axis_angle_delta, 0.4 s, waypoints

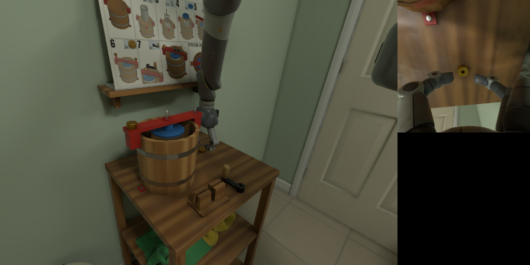R 661 61 33, 4 0 -100, 100 5 4, 40, tips 0 -33 158, 30 124 158, 0 31 160, -30 125 157. Base. Camera 56 491 438, 75 -51 -42, -54 -84 5

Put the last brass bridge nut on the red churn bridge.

position: 0.0 0.1 -3.2; rotation: -0.05 -0.03 1.00 0.5; gripper: 4.1; thumb: 0.0 0.0 0.0; index: 0.0 0.2 -0.1; middle: 0.0 0.0 0.0; ring: 0.0 0.0 0.0
base: 0.0 0.0 0.0
